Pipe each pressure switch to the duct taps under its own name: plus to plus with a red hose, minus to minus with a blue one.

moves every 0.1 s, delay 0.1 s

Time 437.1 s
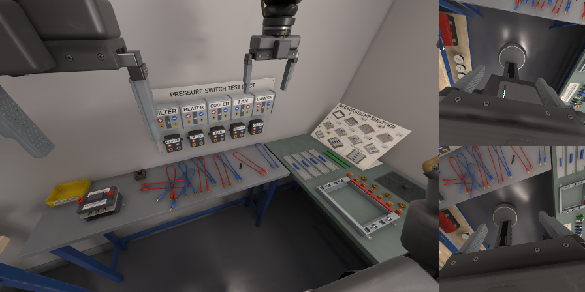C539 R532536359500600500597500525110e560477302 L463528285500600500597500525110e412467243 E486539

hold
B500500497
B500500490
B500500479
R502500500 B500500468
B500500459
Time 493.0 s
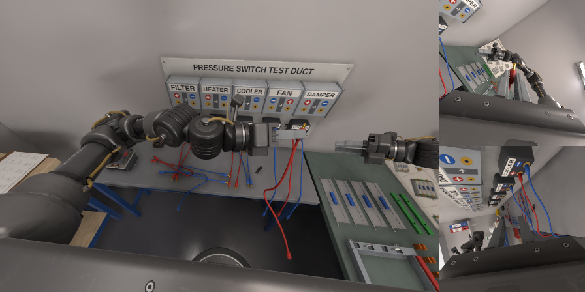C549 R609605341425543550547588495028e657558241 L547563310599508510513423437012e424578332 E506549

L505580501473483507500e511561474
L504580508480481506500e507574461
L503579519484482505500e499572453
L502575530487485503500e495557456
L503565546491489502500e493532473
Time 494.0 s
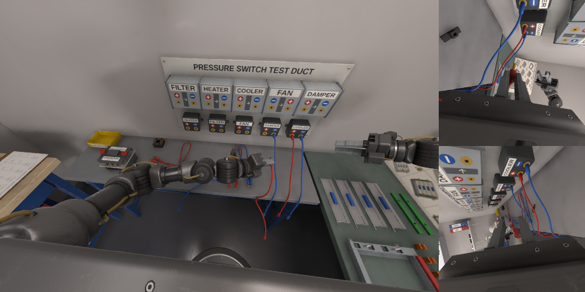C549 R609605341425543550547588495028e657558241 L554628341588531536534406496012e428615312 E506549

L505505565e521479516
L504502553e521482513
L503500536e515487509
L501499522e510491506
L501499510
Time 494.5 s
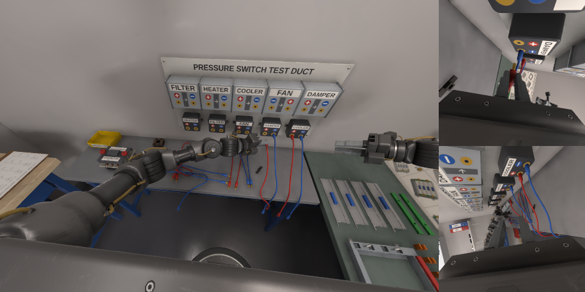C549 R609605341425543550547588495028e657558241 L556632371588531536534406497012e438606319 E506549

L500499505
hold
R500500500
hold
hold
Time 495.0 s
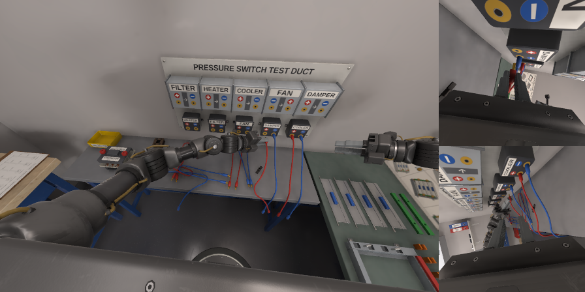C549 R609605341425543550547588495028e657558241 L557632374588531536534406496012e440605320 E506549

hold
hold
hold
hold
hold
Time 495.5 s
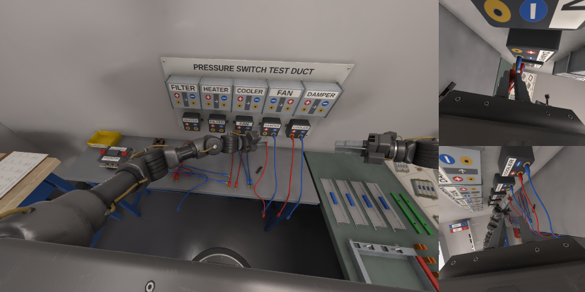C549 R609605341425543550547588495028e657558241 L557632374588531536534406496012e440604320 E506549

hold
hold
hold
hold
hold
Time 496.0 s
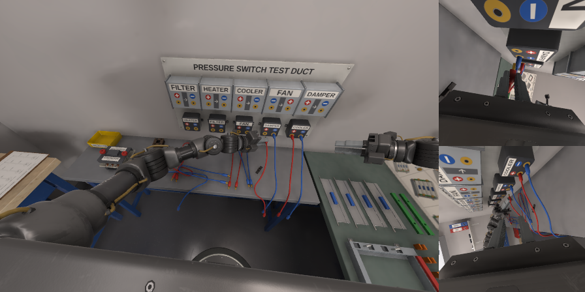C549 R609605341425543550547588495028e657558241 L557632374588531536534406496012e439604320 E506549

hold
L499500506500499500500
L499499512
L500499513
L501499511
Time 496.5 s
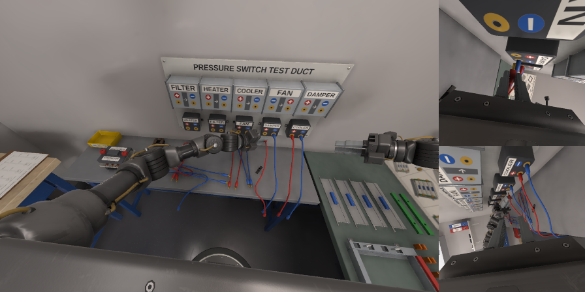C549 R609605341425543550547588495028e657558241 L557632377588531537534406497012e440604321 E506549

L501500508
L500500506
L500500506
L501499507
L501500508
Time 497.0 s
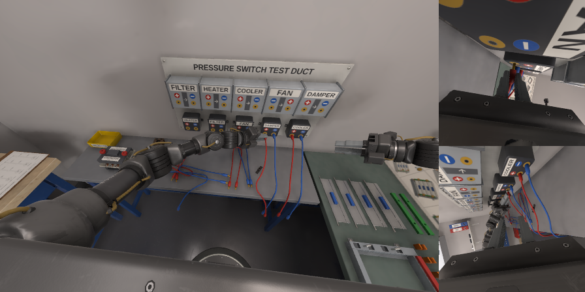C549 R609605341425543550547588495028e657558241 L557632380588531537534406497012e443602321 E506549

L500499509
hold
hold
L500499507
hold
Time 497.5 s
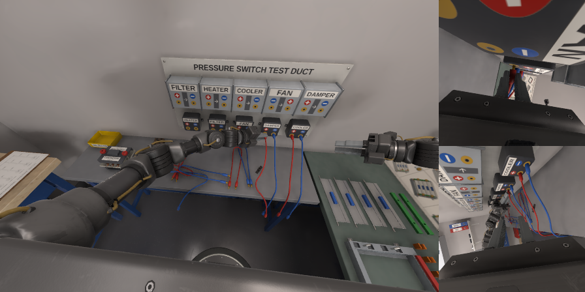C549 R609605341425543550547588495028e657558242 L558632382588531536535406497012e445601322 E506549

hold
hold
hold
hold
L500499511
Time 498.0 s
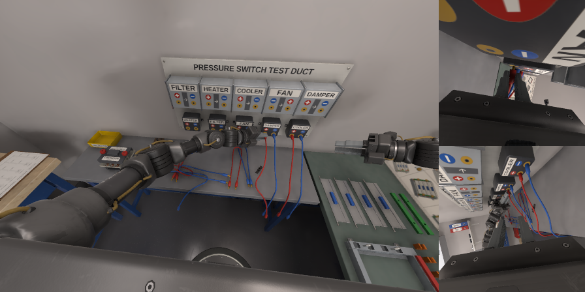C549 R609605341425543550547588495028e657558242 L558632382588531536535406497012e445601322 E506549

L500499516
L501499521
L502499526
L502499528
L502499529502495499500
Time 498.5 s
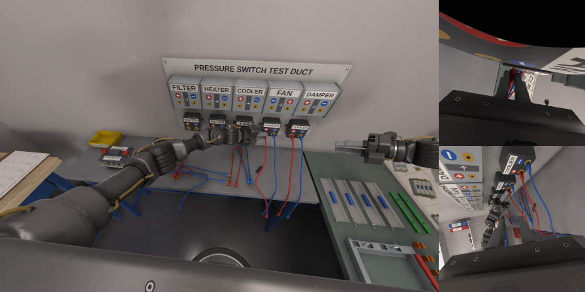C549 R609605342425543550547588495028e658558244 L559632385589532533535406497012e448599325 E506549

L501499526
L500499524
L500499516
L499499508e492505499
L499499502
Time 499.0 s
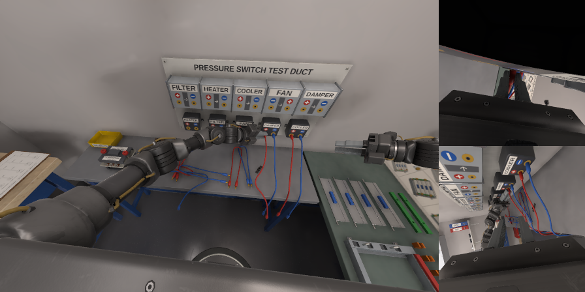C549 R609605341425543550547588495028e657558243 L558632385589532533535406497012e449599324 E506549

L498499498
L497499497
hold
hold
hold
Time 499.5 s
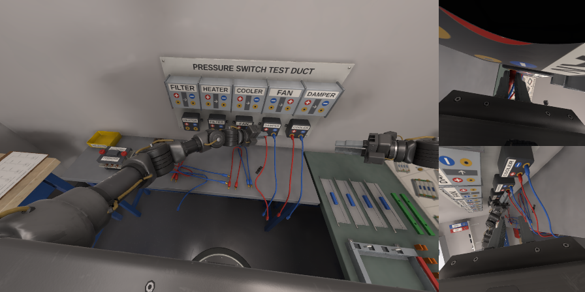C549 R609605341425543550547588495028e657558241 L558632383588531537534406497012e445600322 E506549

hold
L499499499500500500500
hold
hold
hold
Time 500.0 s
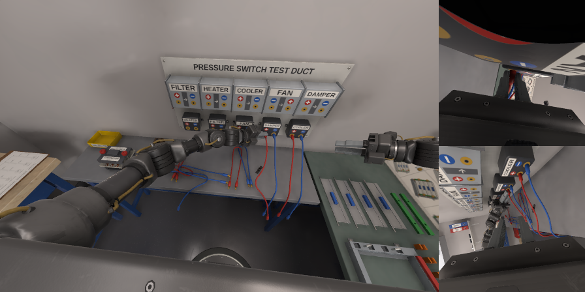C549 R609605341425543550547588495028e657558241 L558632384588531537534406497012e446600322 E506549

L500500500
hold
hold
hold
L500500500500500500516
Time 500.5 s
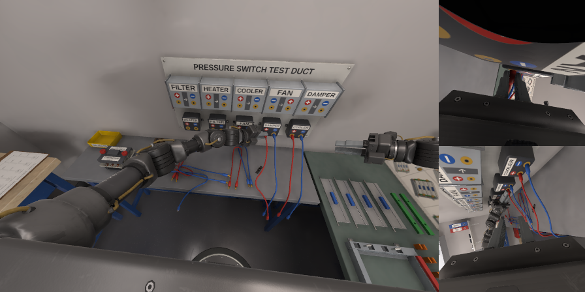C549 R609605341425543550547588495028e657558241 L558632384588531537534406496012e446600322 E506549

hold
hold
hold
hold
hold
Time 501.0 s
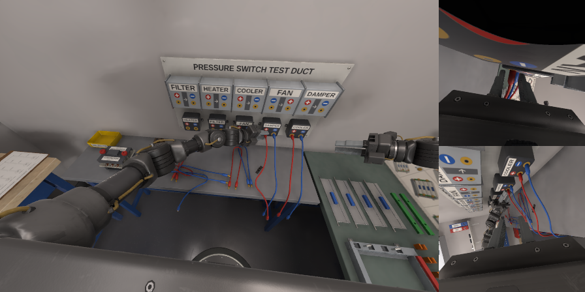C549 R609605341425543550547588495028e657558241 L558632384588531537534406496028e446600322 E506549

L498499498
L492496494
L484494488
L474491478501500501500
L468488466504503504500
L465487452511509512500e447491503
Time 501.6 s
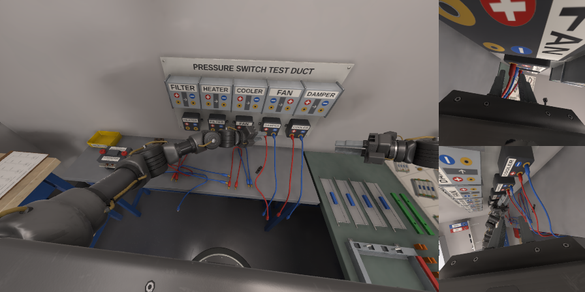C549 R609605341425543550547588495028e657558241 L552630379587531537535406496028e437602322 E506549

L464490441518515520504e450477508
L464496437522520524500e457469510
L462501437523524526500
L461506443524528527500
L459509451524532527500
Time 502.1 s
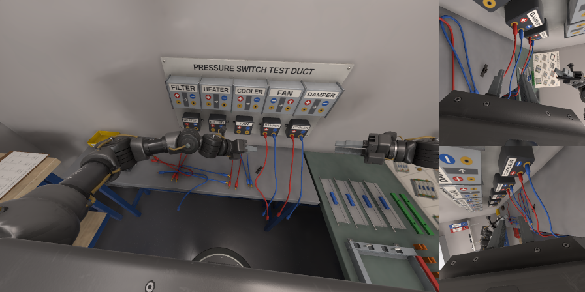C549 R609605341425543550547588495028e657558241 L534627351583550527556428459032e413593325 E506549

L458514463524536526500
L458519476522539525500e491462510
L459526490521542524500e497464510
L462530500519544522500e504471509
L469536506516543518500e515480509
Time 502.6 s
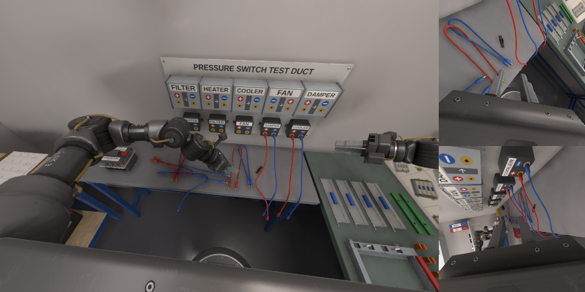C549 R609605341425543550547588495028e657558241 L513635334565576506533479408032e406575329 E506549

L477540507512540515500
L486541505508528510500
L493538502504517506500
L497529500
L499517500501502501500
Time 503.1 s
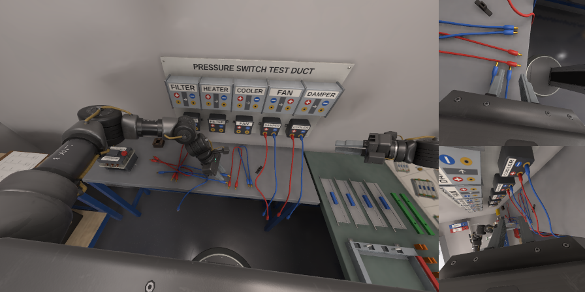C549 R609605341425543550547588495028e657558241 L503654336545589489478499402032e414572332 E506549

L500508500
L500503500
hold
hold
hold
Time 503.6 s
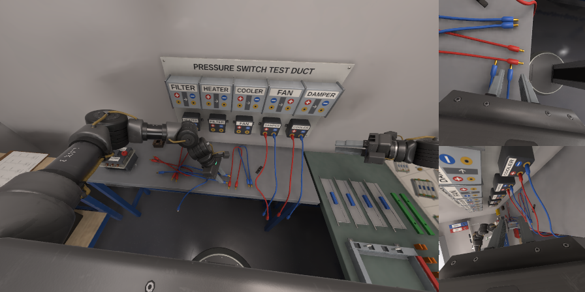C549 R609605341425543550547588495028e657558241 L503659336544589489476500403032e416575332 E506549

L500509500501497506500
L501518501502494512500
L502521501502494512500
L502519501502496508500
L499515500
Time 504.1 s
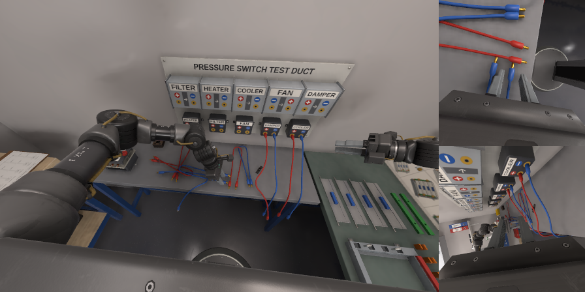C549 R609605341425543550547588495028e657558241 L503664337534594493482499402032e423576333 E506549

L499511499
hold
L500502500
hold
L500500500500500501468
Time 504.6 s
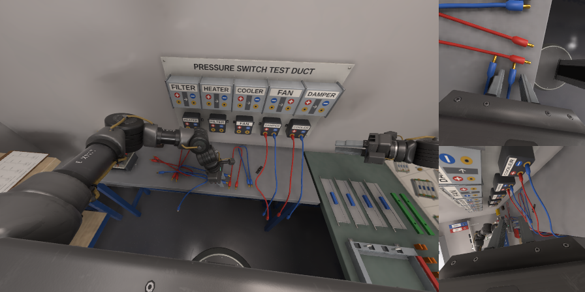C549 R609605341425543550547588495028e658558241 L503669337531595495484500401032e426578332 E506549

L500500500
hold
hold
hold
hold
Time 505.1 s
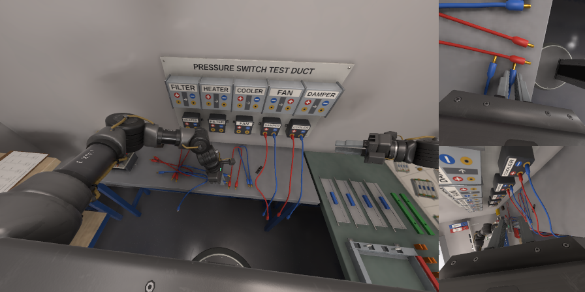C549 R609605341425543550547588495028e657558241 L503669337530595495484500401012e426578332 E506549

hold
hold
hold
L499493500
L497485501500499499500
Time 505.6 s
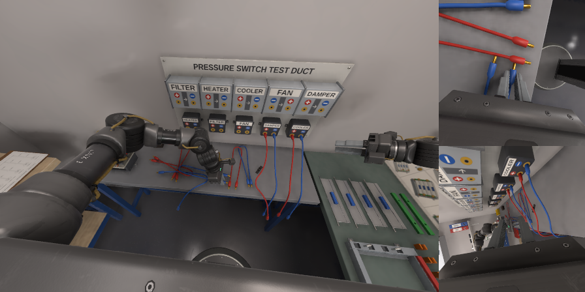C549 R609605341425543550547588495028e657558241 L503669337530595495484500401012e426578332 E506549

L493472505501499497500e483481503
L486461509502498494500e469477501
L477451515503495486500e442478493
L468445519504491478500
L461443523505489472500
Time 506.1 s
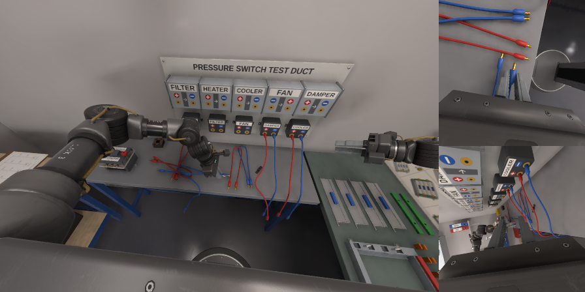C549 R609605341425543550547588495028e657558241 L498654340539592499488504401012e413570332 E506549

L459443524505489468500
L458443523505489466500
L459441522505489466500
L460439521504490466500e444504445
L461435521504492466500e457500452
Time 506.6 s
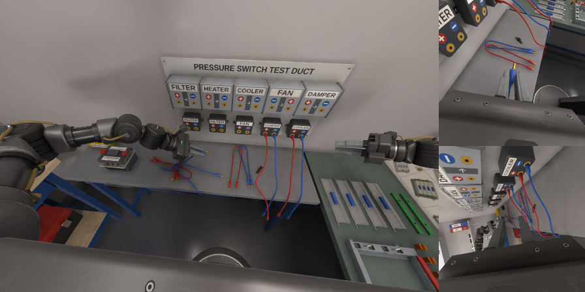C549 R609605341425543550547588495028e658558241 L479625352579559517512512401012e371570309 E506549

L464432519503493468500e469498461
L467428518503494470500e477499468
L473425517502495474500e485495479
L478423517502496477500
L484420516502497481500
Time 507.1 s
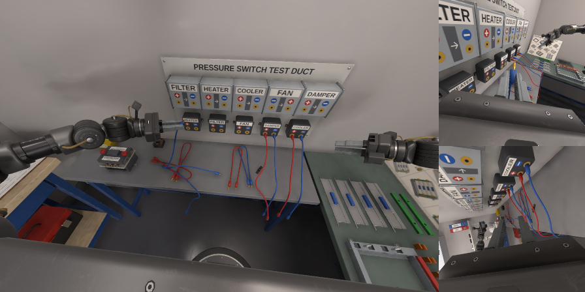C549 R609605341425543550547588495028e658558241 L461590361595512529529506404012e355569291 E506549

L488422515501498485500
L492425514501499489500
L495433512501499493500
L498446510500499496500e502483507
L499457508
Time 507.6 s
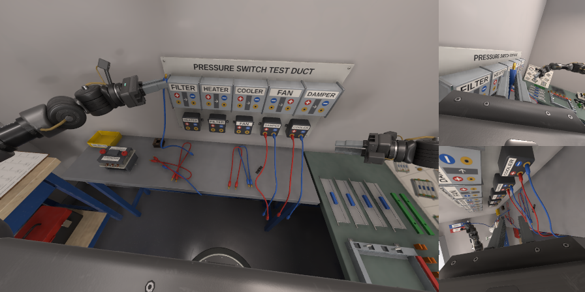C549 R609605341425543550547588495028e657558241 L455552368594489532532500405012e354564291 E506549

L500470505
L500481503
L499490502
hold
hold
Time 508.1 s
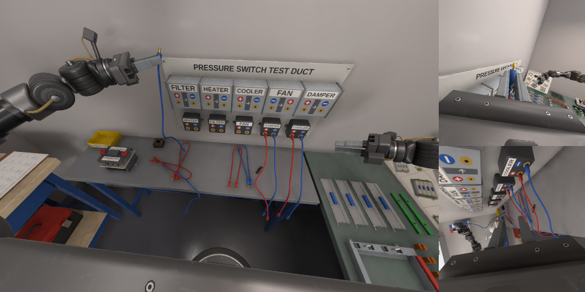C549 R609606341425543550547588495028e657558241 L455538371594487533533500406012e355558293 E506549

hold
L501500499
hold
hold
hold
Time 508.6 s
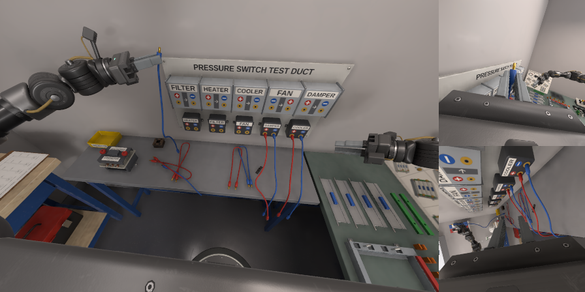C549 R609606341425543550547588495028e657558241 L455538371594487533533500406012e355558293 E506549

hold
hold
hold
hold
hold
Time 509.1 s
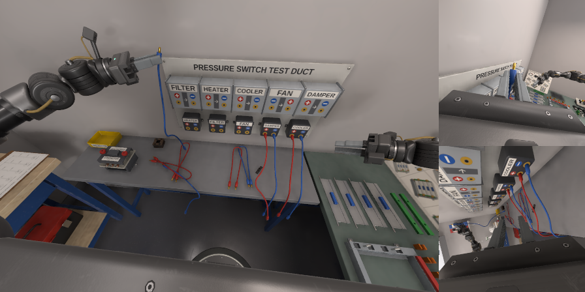C549 R609606341425543550547588495028e657558241 L455538371594487533533500406012e355558293 E506549

hold
hold
hold
hold
hold
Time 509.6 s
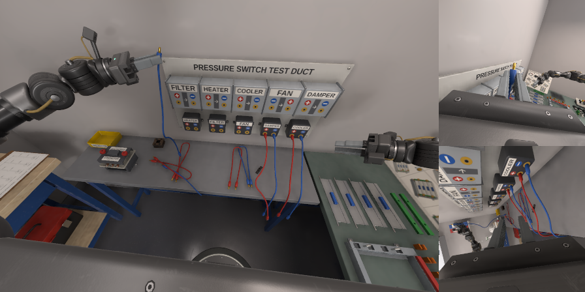C549 R609606341425543550547588495028e657558241 L455538371594487533533500406012e355558293 E506549

hold
hold
hold
hold
hold
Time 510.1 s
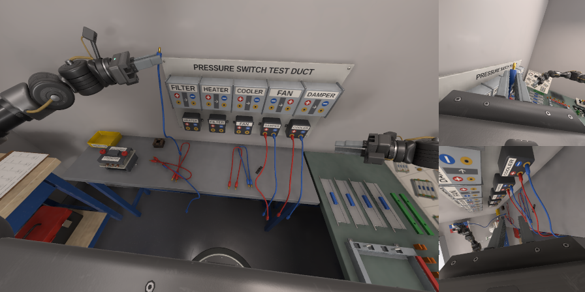C549 R609606341425543550547588495028e657558241 L455538371594487533533500406012e355558293 E506549

hold
hold
hold
hold
hold
